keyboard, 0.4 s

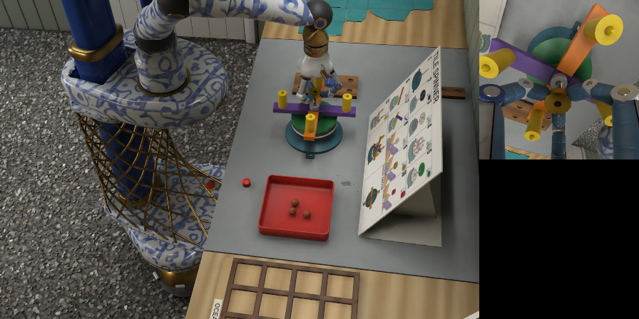R 119 1091 1217, -1 100 0, -98 -1 20, 25, tips 0 -22 132, 17 9 131, -17 9 131. Base. Camera 1228, -5 73 68, 100 7 0

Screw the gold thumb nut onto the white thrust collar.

> a1 f7 x15
